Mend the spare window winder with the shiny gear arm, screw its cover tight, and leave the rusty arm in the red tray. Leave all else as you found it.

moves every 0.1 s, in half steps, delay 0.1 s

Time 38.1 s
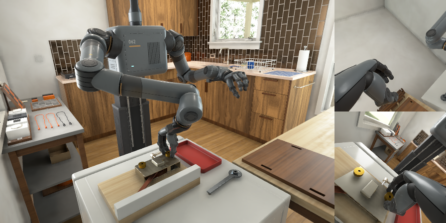C519 R494598419499600500437500578021t516529623i525568624m506565624r486543556e432522421 L576554468515565425487576563036t517479624i526427625m506427624r487460567e527555598

R498498500502608498500t501491500i501507500m500508500r500499505
R498498500503614496500t501493500i500505500m500509500r500497507
R498498500503616496500i500501501m500504501r500498507e397500503
R500496500503614496500m500500501r500499505
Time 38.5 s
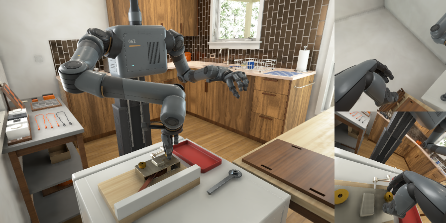C519 R493598419499600499515501599037t517521623i526575624m506574624r487541562e412523421 L575554468515565425487576563036t517479624i526427625m506427624r487460567e527555598

R500496502503614496500r500500503
R500498502503612496500i500499500r500500502
R500498502503604496500
R501498506503598495500e428510534
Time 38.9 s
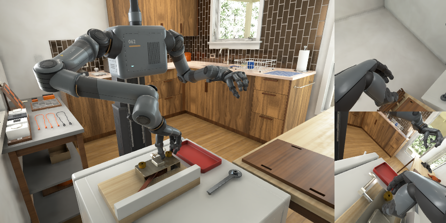C519 R493598419498600499577502564037t517520623i526574625m506573625r487540566e396521424 L576554468515565425487576563036t517479624i526427625m506427624r487460567e527555598

R502496509503592495500e436550552
R502496509503592496500e450572561
R501498506501594496500e468584567
R503498505501600496500
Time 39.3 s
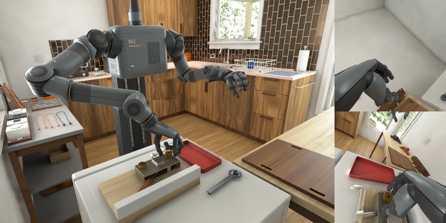C519 R493598419498600500600502490036t517520623i526573625m506573625r487540567e383534437 L575554468515565425487576563036t517479624i526427625m506427624r487460567e527555598

R504498503501608496500
R502498498498612498500
R502500498500614498500
R502502498500614498500e585576561
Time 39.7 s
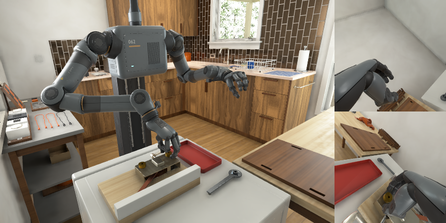C519 R493598419499600501571501429036t517520623i526573625m506573625r487540567e387550449 L575554468515565425487576563036t517479624i526427625m506427624r487460567e527555598

R504504501500614498500
R504504501498614498500
R502502500498604498500e608534541
R502500502500562500500
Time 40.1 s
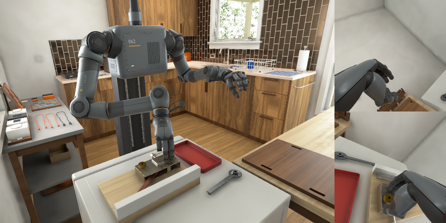C519 R494599419500600501494501400036t517520623i526573625m506573625r487540567e407565462 L576554468515565425487576563036t517479624i526427625m506427624r487460567e527555598

R500500500
R498502500500504500500
hold
R498500500m500501500
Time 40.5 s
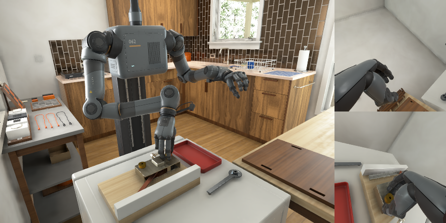C519 R494599420500600500467500406036t517520623i526573625m506572625r487540567e416566464 L576554468515565425487576563036t517479624i526427625m506427624r487460567e527555598

Rt500503500i500496500m500497500
R498502500500496500500t500509500i499494500m500495500
R498502500500492500500t500510500i499494500
R498500502500492500500t500504500i499494500m500495500
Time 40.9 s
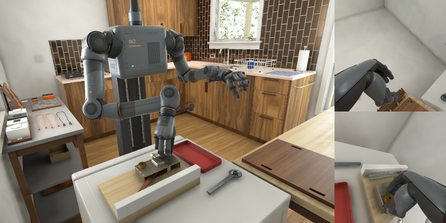C519 R494599420500600500468500405031t517523623i526570625m506570624r487540567e415566464 L576554468515565425487576563036t517479624i526427625m506427624r487460567e527555598

R498498502500494500500t500498500i500495500m500495500
R498500500500492500500t501507498i500496499m500497499
R500500500500492500500t502524492i499489496m500491496r500500498
R500500500500492500500t505542481i498480492m500483491r500500497
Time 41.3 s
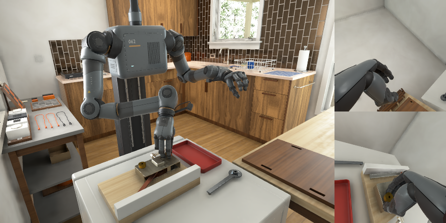C519 R494599420500600500475500403021t517526623i525564625m506564624r487540567e413566464 L576554468515565425487576563036t517479624i526427625m506427624r487460567e527555598

R500498498500482500500t507548473i498475489m500480489
R498496498500446500500t508546474i498475488r500500497
R498496498498412500500t509545475i498473488m500481490r500500497e406464460
R498496500498396500500t509540480i498476490m500483492
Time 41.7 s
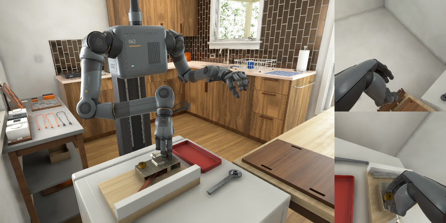C519 R494599420499600500494500400015t514531622i525564624m506561622r487540563e407565462 L576554468515564425487576563036t517479624i526427625m506427624r487460567e527555598

R498494500498392500500t508534485i498481493m500486494r500500497
R500494502498390500500t507527490i499484495m500490496
R500494502498392500500t505520493i499487496m500493497r500500497e437410430
R500494502500390500500t503512497i499491498m500496499r500501497
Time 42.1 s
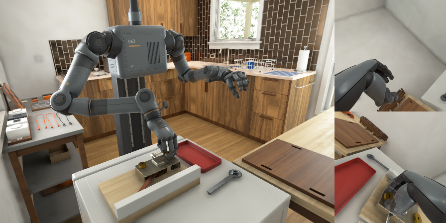C519 R493599420499600500566500425015t516531623i525565625m506561623r487540560e387552451 L575554468515565425487576563036t517479624i526427625m506427624r487460567e527555598

R501496504500394500500t502508498i499492498m500498499
R500496502500402500500t502505499i499493498m500499499
R498496500500408500500t501505499i499494498m500499499r500501499
R498496498498412500500t502507498i499491497m500498499r500502500e541440449
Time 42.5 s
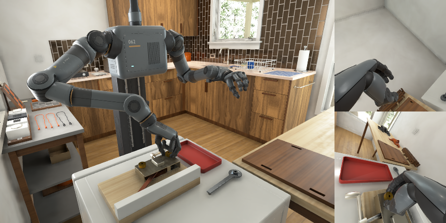C519 R493599419499600500600501501018t517530623i525566625m506563624r487541557e385526431 L576554468515565425487576563036t517479624i526427625m506427624r487460567e527555598

R498498498498412502500t502514496i499487496m500494498
R498498498500408502500t502524492i499482494m500490496
R498498498500402502500t503529489i498479493m500488495
R498498498500394502500m500488495
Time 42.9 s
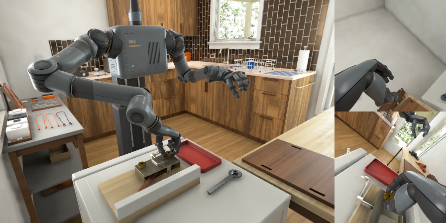C519 R493599419500600499583501556016t518531623i525566625m506562623r486543557e393522425 L576554468515564425487576563036t517479624i526427625m506427624r487460567e527555598

R498498498499392504500t503525490i498480493m500489495
R498500500497392504500t503522492i499484495m500490496r500500499
R498500500497390504500t502517494i499486496m500493497
R498500500497392504500t502513496i499488497m500495498e593492497
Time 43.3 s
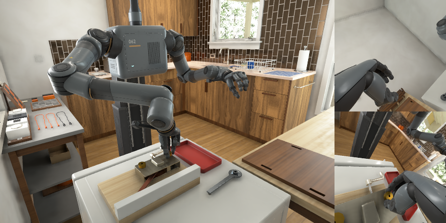C519 R494599420501600500508500600016t517531623i525566625m506562623r486543557e418525421 L576554468515565425487576563036t517479624i526427625m506427624r487460567e527555598

R496500497497392504500t502509498i499490498m500497499
R496500497498410502500t502508498i499491498
R496500497498452502500t502507498i499492498m500498499
R497502495498486500500t501505499i499493498m500499500
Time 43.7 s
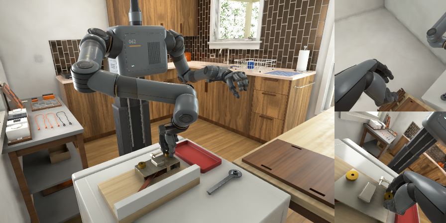C519 R494598420500600501445499584017t517530623i525566625m506562624r486543556e430524422 L576554468515564425487576563036t517479624i526427625m506427624r487460567e527555598

hold
Rt502508498i499491497m500498499r500500501
R499502496500500500500t501505499i500494499
R499500496500498500500t501501500i500499500m500499500r500500499
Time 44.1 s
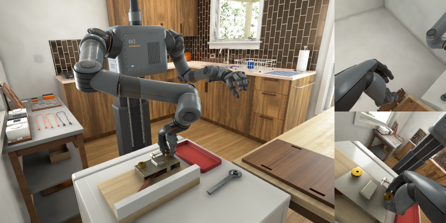C519 R493598420500600500440500580018t516529624i525565625m506562624r486543556e431523422 L576554468515564425487576563036t517479624i526427625m506427624r487460567e527555598

R499500496498494500500t500499500i500501500m500501500r500500499
R499500496498494500500t500499500i500502500m500502500
R499498496498512500500t501498500i500502500m500502500
R498496498500558500500t501497500i500503500m500502500e466500495
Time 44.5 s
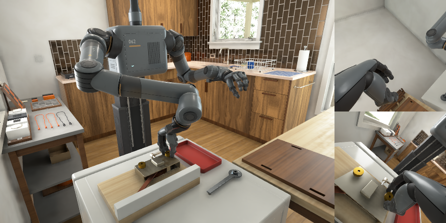C519 R493598419500600500436500577021t516528624i525567625m506564624r486543556e431523422 L576554468515564425487576563036t517479624i526427625m506427624r487460567e527555598

R500496498502596498500t501493500i501507500m500507500r500499503
R498496498502612498500i501506499m500509500r500498506
R498498500502616498500i500504499m500508500r500498508e406504501
R498498502503614496500i500500499m500503500r500498507
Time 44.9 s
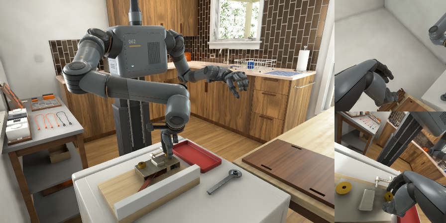C519 R493598419499600500499500600035t517522624i526573625m506573624r487541560e415524421 L576554468515565425487576563036t517479624i526427625m506427624r487460567e527555598

R500496502501616496500m500499500r500499505
R500496502501614496500
R500498502503610496500e410482520
R500498502503604496500r500500501
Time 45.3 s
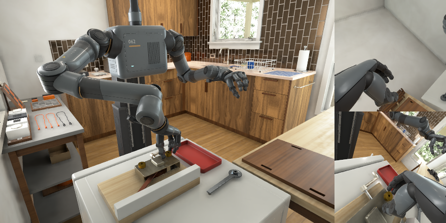C519 R493598419499600499566502575036t517521624i526573624m506573624r487540566e399523424 L576554468515565425487576563036t517479624i526427625m506427624r487460567e527555598

R503496507503596495500e432528543
R502496509503594495500e440570563
R503498507503594495500e457582569
R503498505501598496500
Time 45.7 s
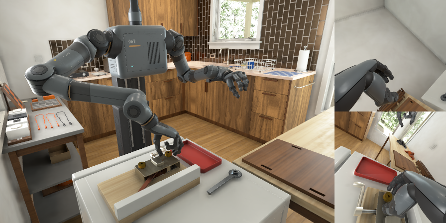C519 R493598419498600500599502511036t517521624i526573624m506573624r487540567e385528432 L576554468515565425487576563036t517479624i526427625m506427624r487460567e527555598

R504496503501606496500
R504496501499614496500
R502498500499614496500
R502500500501616496500e575586571
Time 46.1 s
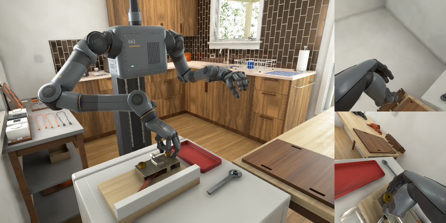C519 R493598420499600501572501431036t517521624i526573624m506573624r487540567e388554453 L575554468515565425487576563036t517479624i526427625m506427624r487460567e527555598

R502502498500616498500
R502504498500614498500
R502504498500614498500e616542549
R502502500498588500500
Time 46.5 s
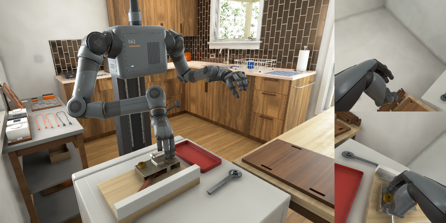C519 R493599420500600501497501400036t517521624i526573624m506573624r487540567e410566464 L576554468515565425487576563036t517479624i526427625m506427624r487460567e527555598

R502500500498546500500
hold
R496500499500502500500
hold
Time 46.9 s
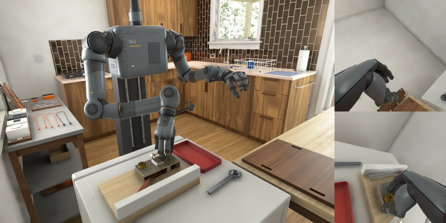C519 R494599420500600500467500405035t517521624i526573624m506572624r487540567e416567466 L576554468515565425487576563036t517479624i526427625m506427624r487460567e527555598

R500500500
R500500500500498500500t500505500i500496500m500496500
R500500500500496500500i499490500
R498500500500494498500t500505500
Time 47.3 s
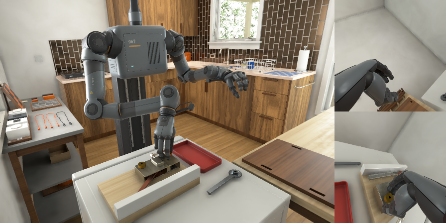C519 R494599420500600500468500405032t517523624i526571624m506571624r487540567e416567466 L576554468515565425487576563036t517479624i526427625m506427624r487460567e527555598

R498500500500492498500t500504500i500496500m500496500
R498500500500492500500t500499500i500498500m500496500
R500500500500492500500m500496500
R500500500500492500500t500510498i500496499m500497499
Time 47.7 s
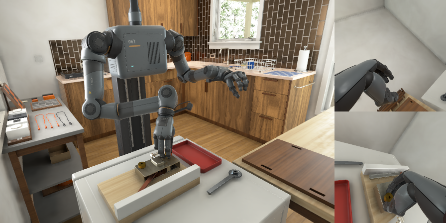C519 R493599420500600500473500404024t517525624i525565624m506566624r487540567e414567466 L576554468515565425487576563036t517479624i526427625m506427624r487460567e527555598

R500500500500492500500t503532489i499486495m500488495r500500498
R500500500500470500500t506547476i498476490m500480490r500500497
R498498500498430502500t508549472i498473488m500480489e425476468
R498496500498402502500t508546474m500481490r500500497
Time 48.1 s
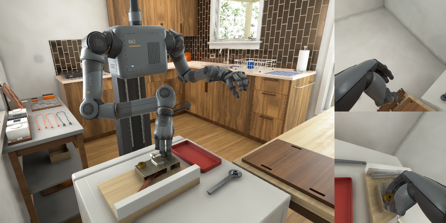C519 R493599420500600500485500401016t516529623i525563624m506561623r487540565e410567465 L576554468515564425487576563036t517479624i526427625m506427624r487460567e527555598

R498496498500394500500t508541479i498475490m500483492r500500497
R498496500500392500500t507536483i498479492m500486493e408432442
R498496500498392500500t506529488i499482494m500489495r500500497
R500496500498392500500t504522493i499485496m500492497r500500497
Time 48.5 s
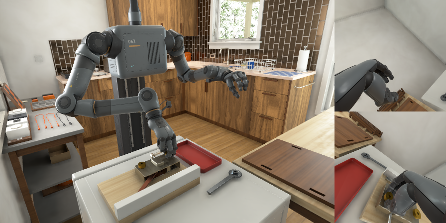C519 R493599420499600500564501423016t516531623i525564625m506562623r487540561e386551451 L575554468515565425487576563036t517479624i526427625m506427624r487460567e527555598

R500496502498392500500t503514496i499489497m500496498
R500496502500396500500t502509498i499492498m500498499r500501497
R498496500500400500500t502506499i499493498m500499500
R498498498500408502500t502504499i499494498m500499500e534422436
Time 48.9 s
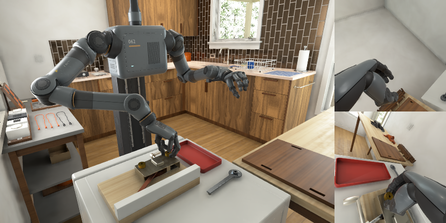C519 R493599420499600500600501492018t517530623i525565625m506563624r487541558e383530434 L575554468515565425487576563036t517479624i526427625m506427624r487460567e527555598

R499498496498408502500t502507498i499491497m500498499r500502500
R499498496500406502500t501511497i499488497m500496498r500502500
R498498498500400502500t501517495i499486496m500494497
R498498498500396502500t502524492i498482494m500490496
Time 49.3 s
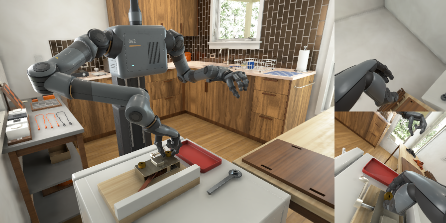C519 R493599420499600499587501550018t518529623i525565625m506563624r487542557e392524427 L576554468515564425487576563036t517479624i526427625m506427624r487460567e527555598

R498500498500394502500
R498500498500390502500t503522492m500491496
R498500498498390502500t503519494i499485496m500492497r500500499
R498500498497392504500t503517495i499487496m500494498
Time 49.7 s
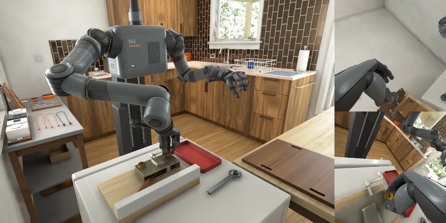C519 R493599420501600500526500597016t517530623i525565625m506562623r486543557e410526422 L576554468515565425487576563036t517479624i526427625m506427624r487460567e527555598

R498500498497392504500t503515496i499488497
R498502498498398502500t502512497i499489497m500496499e571486501
R498502498498434502500t502509497i499491497m500497499
R498502498498476502500t502507498i499492498m500499499
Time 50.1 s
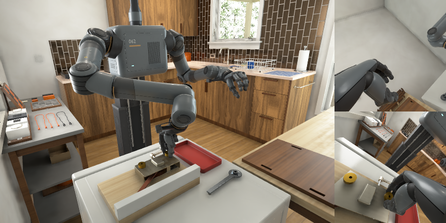C519 R493598420500600501444499583017t517530624i525565625m506562624r486543556e430524422 L576554468515564425487576563036t517479624i526427625m506427624r487460567e527555598

Rt502506498i499493498
Rt502508498i499490497
Rt502510498i499491497m500497499r500500501
R499500496498498500500t501504499i500497499m500499500r500500501
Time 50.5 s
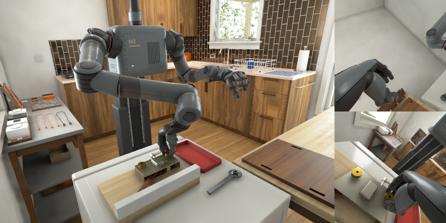C519 R493598420500600500440499580018t517529623i525564625m506563623r486543556e431524422 L576554468515564425487576563036t517479624i526427625m506427624r487460567e527555598

R499500496498496500500t500499500i500501500m500501500r500500499
R499500496500494500500i500501500r500500499
R499498496500498498500t500498500i500502500m500502500
R498496498500538498500t500497500i500502500m500502500
